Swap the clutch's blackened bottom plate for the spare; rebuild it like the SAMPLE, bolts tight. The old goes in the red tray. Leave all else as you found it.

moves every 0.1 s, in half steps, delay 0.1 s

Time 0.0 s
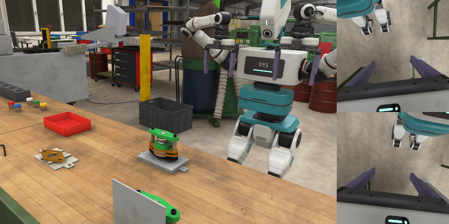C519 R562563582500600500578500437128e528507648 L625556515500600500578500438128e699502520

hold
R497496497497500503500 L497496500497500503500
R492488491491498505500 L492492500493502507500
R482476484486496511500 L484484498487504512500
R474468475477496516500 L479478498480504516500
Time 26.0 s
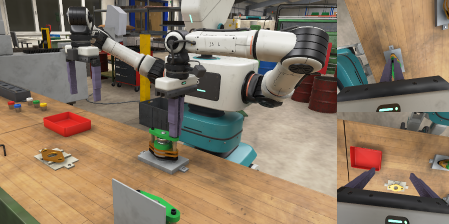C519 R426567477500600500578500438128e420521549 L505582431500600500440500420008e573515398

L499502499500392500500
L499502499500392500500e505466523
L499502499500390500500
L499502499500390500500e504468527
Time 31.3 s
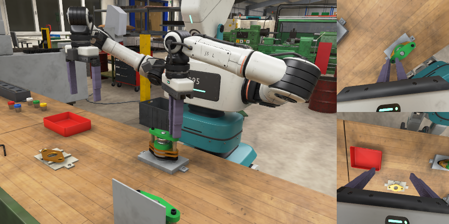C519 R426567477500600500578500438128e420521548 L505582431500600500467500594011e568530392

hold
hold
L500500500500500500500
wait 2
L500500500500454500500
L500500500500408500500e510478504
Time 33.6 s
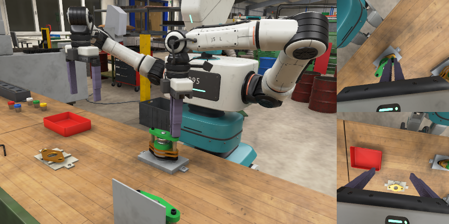C519 R426567477500600500578500438128e420521548 L505582431500600500538500407009e575507403

L499500499500392500500e503466530
L499500499500392500500
L499500499500390500500e503464535
L499500499500390500500
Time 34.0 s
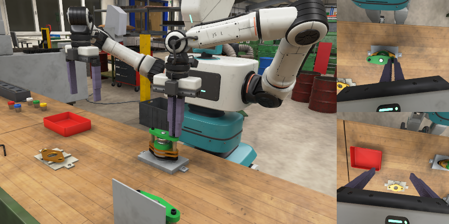C519 R426567477500600500578500438128e420521548 L505582431500600501594500465009e576500409

L499500499499392499500e499482520
L499500499499392499500e498496504
L499500499500390500500
L500500500499394501500
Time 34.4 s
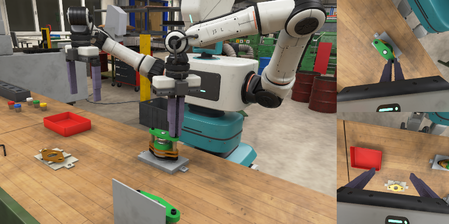C519 R426567477500600500578500438128e420521548 L505582431500600500589500545009e576495414

L500500500499418501500
L500500500500444500510
L500500500500468500500
L500500500500484500500
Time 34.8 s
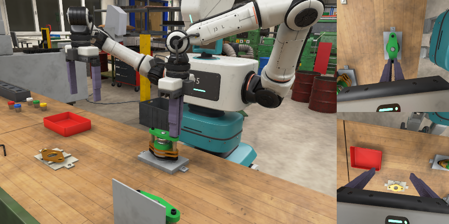C519 R426567477500600500578500438128e420521549 L505582431500600501546500589009e576491419

hold
hold
hold
L500500500
hold
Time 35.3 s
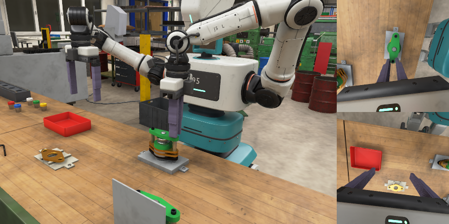C519 R426567477500600500578500438128e420521549 L505582431500600500540500592019e576491420

hold
L500500500500546500500
L500500500500592500500e498526466
L500500497500608500500
L500500500500608500500
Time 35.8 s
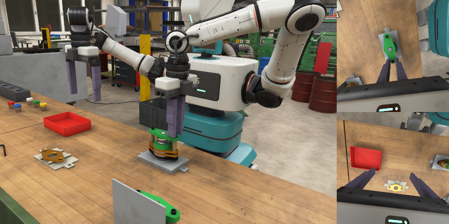C519 R426567477500600500578500438128e420521549 L505582431500600500575500566019e576494416

L500500500500608500500e497534465
L500500500500608500500
L500500500500610500500
L500502500500610500500e495532474
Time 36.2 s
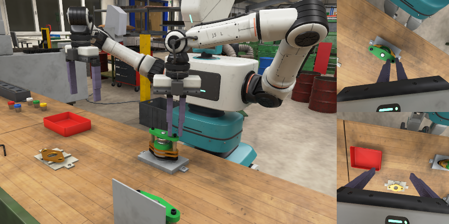C519 R426567477500600500578500438128e420520549 L505581431500600501600500490019e576501408

L500502500500608500500
L500500500499608501500
L500500500500608500500e493528479
L500500500500610500500
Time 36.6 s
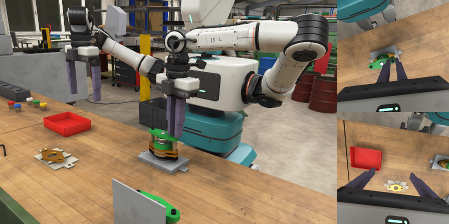C519 R426567477500600500578500438128e420521549 L505582431499600500561501421019e575509402

L499500501500610500500
L500502500500608500500e492528486
L500500500500608500500
L500498500499610501500
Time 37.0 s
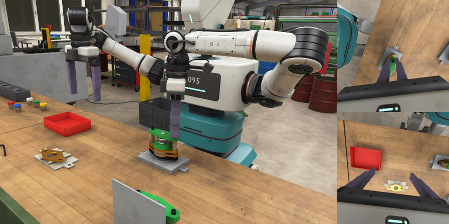C519 R426567477500600500578500438128e420521549 L505582431500600501483501401019e573515398

L500500500499610501500e492526488
L500502500500610500500
L500500500500608500500
L500500500500608500500e492522491
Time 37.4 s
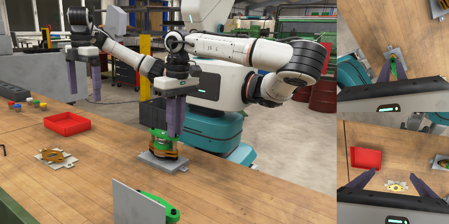C519 R426567477500600500578500438128e420521548 L505582431500600501416500446019e571522395

L500500500499610501500
L500500500499610501500
L500502500499610499500e490524493
L500500500499608499500
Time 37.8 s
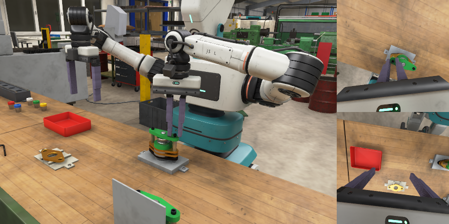C519 R426567477500600500578500438128e420521549 L505582431500600500403500525019e569527393

L500500500500608500500
L500500500500606500500e501502499
L500500500500584500500
L500498500500556500481e503498500
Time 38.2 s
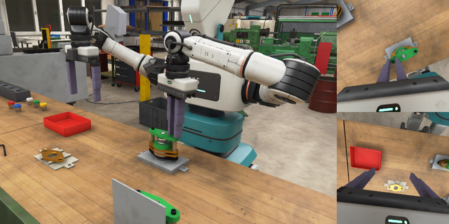C519 R426567477500600500578500438128e420521549 L505581431500600500449500586019e567531392

L500502500500532500500
L500500500500516500500
hold
hold
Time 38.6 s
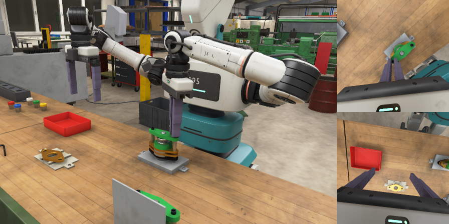C519 R426567477500600500578500438128e420521548 L505582431500600500469500595009e567531392

hold
hold
L500500500500454500500
L500500500500408500500e510478504
L500500500500392500500
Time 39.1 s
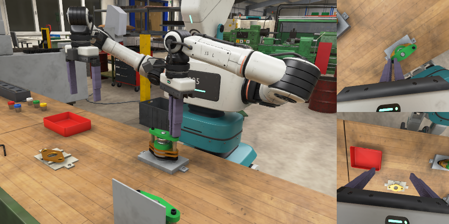C519 R426567477500600500578500438128e420521548 L505582431500600500448500585009e567530392

L500500500500392500500
L500500500500392500500e511472509
L500500500500392500500
L500500500500390500500e510472510
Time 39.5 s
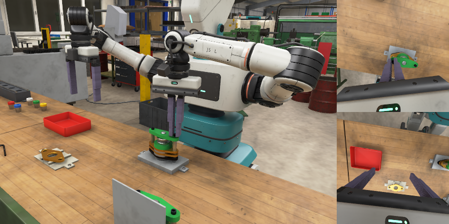C519 R426567477500600500578500438128e420521548 L505581431500600500402500520009e570525394

L500500500500390500500
L500500500500390500500e510470513
L500500500500392500500
L499500501500392500500e508470514
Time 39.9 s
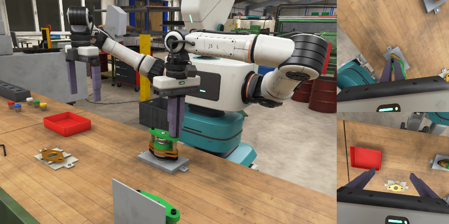C519 R426567477500600500578500438128e420521548 L505581431500600500419500442009e572519396

L499500501500390500500
L499500501500390500500e508470517
L497500500500392500500
L499500499500392500500e508468520
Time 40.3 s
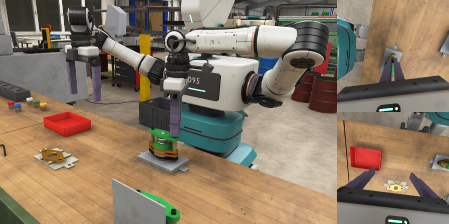C519 R426567477500600500578500438128e420521548 L505581431500600500487500401009e574512400

L499500499500390500500
L499500499500390500500e506466524
L499500499500390500500
L499500499500392500500e506466530
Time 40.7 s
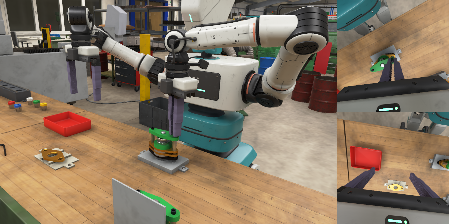C519 R426566477500600500578500438128e420520549 L505581431500600501564500423009e575505404

L499500499500392500500
L499500499499390501500
L499500499497390500500e503464535
L499500499499392499500e499476525
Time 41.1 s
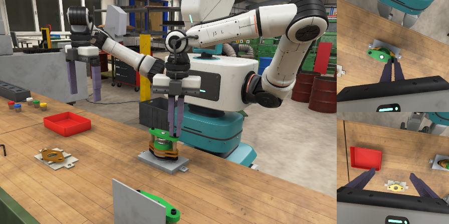C519 R426567477500600500578500438128e420521549 L505581432500600500600500495009e576499410

L499500499500392500500
L499500499500390500500
L499500499500394500500e501484521
L499500499500418500500
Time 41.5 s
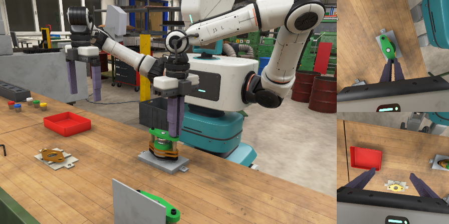C519 R426567477500600500578500438128e420521548 L505581431500600501572500570009e576493417

L500500500500444500510
L500500500497468500500
L500500500499484501500
L500500500500494500500
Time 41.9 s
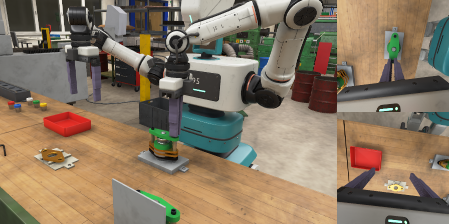C519 R426567477500600500578500438128e420521548 L505581431500600500541500591009e576491420

hold
L500500500
hold
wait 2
L500500500500546500500
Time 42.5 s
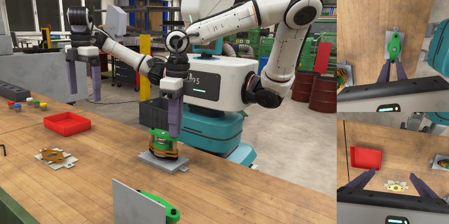C519 R426567477500600500578500438128e420521548 L505581431500600500540500592019e576491420

L500500500500592500500
L500500497500608500500
L500500500500608500500e500532462
L500500500500608500500
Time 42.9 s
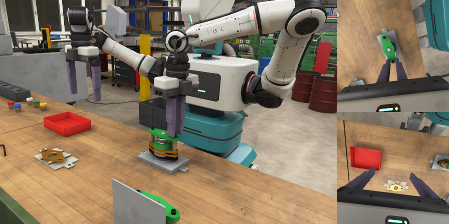C519 R426567477500600500578500438128e420521548 L505581431500600500581500558019e576496413

L500502500500610500500e495532469
L500502500500610500500
L500500500500608500500
L500500500500608500500e494530476
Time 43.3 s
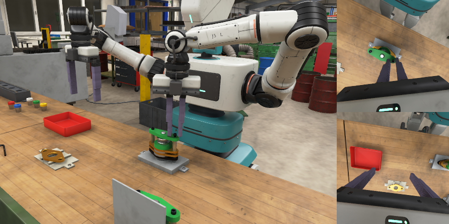C519 R426567477500600500578500438128e420521549 L505581431500600500598500480019e575503406

L500500500500608500500
L500500500500610500500
L500500500500610500500e492530483
L500500500500608500500
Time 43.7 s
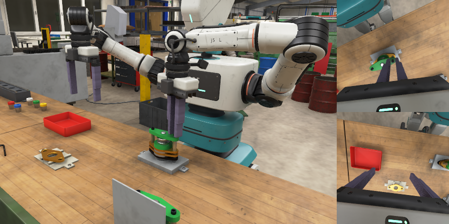C519 R426567477500600500578500438128e420520549 L505581431500600500552501415019e574511400

L500500500500608500500
L500500500500610500500e490526487
L500502500499610501500
L500500500499608501500
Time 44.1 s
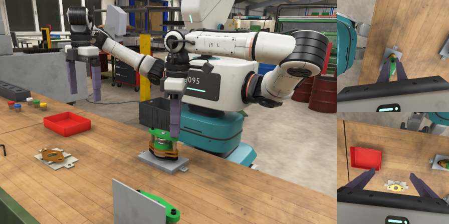C519 R426567477500600500578500438128e420521549 L505581431500600501473501404019e572517397

L500500500500608500500e490524490
L500500500499610499500
L501500501500610500500
L500502500500610500500e492526491
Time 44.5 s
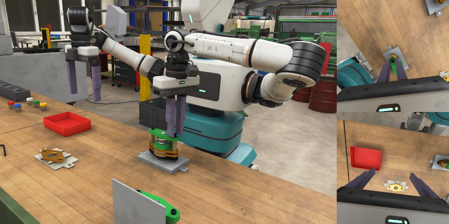C519 R426566477500600500578500438128e420521548 L505581431500600500411500454019e570523394

L500502500500608500500
L499500501499608501500
L500500500499610501500e492522494
L501500499500610500500e494514497
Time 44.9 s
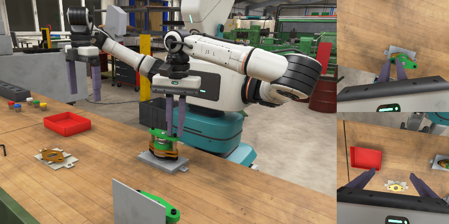C519 R426567477500600500578500438128e420521549 L505581431500600500406500534019e568529393

L500500500500604500500e500498500
L500500500500582500500
L500500500500558500481
L500502500500534500500
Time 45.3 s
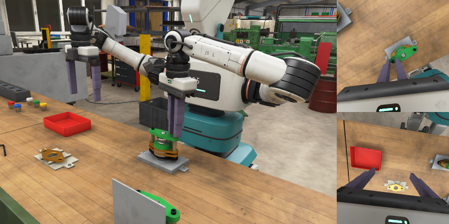C519 R426566477500600500578500438128e420520549 L505581431500600500454500589019e567531392

L500500500500516500500
hold
hold
hold
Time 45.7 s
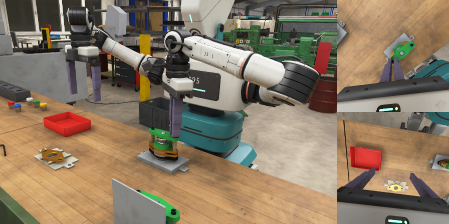C519 R426567477500600500578500438128e420520549 L505581431500600500469500595009e567532392

hold
L500500500500454500500e507482504
L500500500500408500500
L500498500500392500500
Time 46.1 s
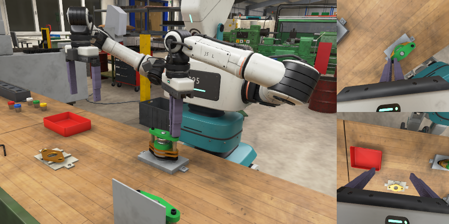C519 R426567477500600500578500438128e420520549 L505581431500600500457500590009e567531392

L500498500500392500500e510474507
L500500500500392500500
L500500500500390500500e510470510
L500500500500390500500
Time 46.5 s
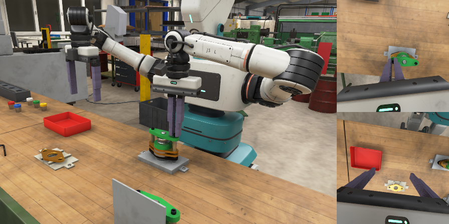C519 R426567477500600500578500438128e420521548 L505581431500600500405500530009e569525394

L500500500500392500500e511472512
L500500500500392500500
L500500500500390500500e510472513
L499500501500390500500
